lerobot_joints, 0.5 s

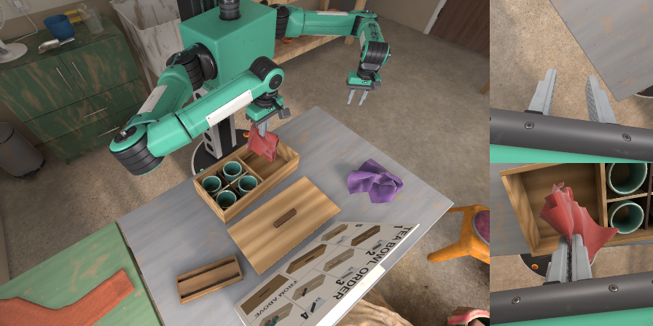R joints 101 56 -79 130 -73 101 -98, 414 -222 215, 0 0 -100, -10 -99 0, 3. L joints 82 50 -74 114 89 -101 7, 524 230 122, -1 0 -100, -83 -56 1, 35. Torso joints 499. Base. Camera 773 -667 800, -43 42 -80, 73 69 -3
{"right_j1.pos": 100.8, "right_j2.pos": 55.7, "right_j3.pos": -79.1, "right_j4.pos": 129.8, "right_j5.pos": -72.6, "right_j6.pos": 101.0, "right_j7.pos": -97.7, "right_grip.pos": 3, "left_j1.pos": 81.6, "left_j2.pos": 50.2, "left_j3.pos": -74.4, "left_j4.pos": 114.0, "left_j5.pos": 89.1, "left_j6.pos": -100.6, "left_j7.pos": 7.4, "left_grip.pos": 32, "t1.pos": 499.1, "forward.pos": 0.0, "left.pos": 0.0, "turn_left.pos": 0.0}

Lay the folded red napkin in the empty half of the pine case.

{"right_j1.pos": 95.0, "right_j2.pos": 62.4, "right_j3.pos": -81.1, "right_j4.pos": 132.8, "right_j5.pos": -79.4, "right_j6.pos": 98.1, "right_j7.pos": -102.8, "right_grip.pos": 0, "left_j1.pos": 81.6, "left_j2.pos": 50.3, "left_j3.pos": -74.4, "left_j4.pos": 114.0, "left_j5.pos": 89.0, "left_j6.pos": -100.6, "left_j7.pos": 7.3, "left_grip.pos": 32, "t1.pos": 499.1, "forward.pos": 0.0, "left.pos": 0.1, "turn_left.pos": 0.0}
